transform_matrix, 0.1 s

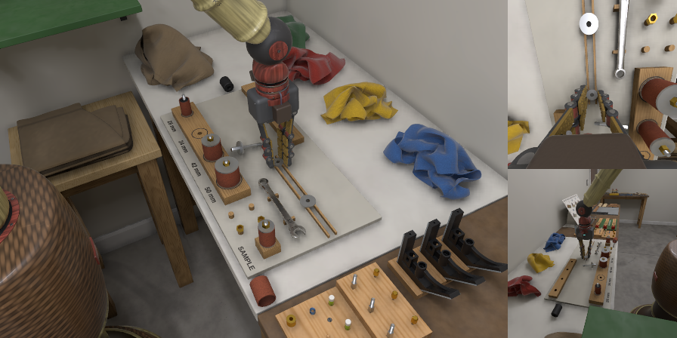R 628 -23 39, 2 0 -100, -100 1 -2, 22. Base. Camera 310 -681 705, 27 67 -69, 90 -43 -7
matrix: -0.010 -1.000 0.016 0.628 -1.000 0.010 0.000 -0.023 0.000 -0.016 -1.000 0.039; gripper: 0.022
base: 0.000 0.000 0.000

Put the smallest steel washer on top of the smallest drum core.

matrix: 0.011 -1.000 0.015 0.625 -1.000 -0.011 0.000 -0.017 0.000 -0.015 -1.000 0.056; gripper: 0.016
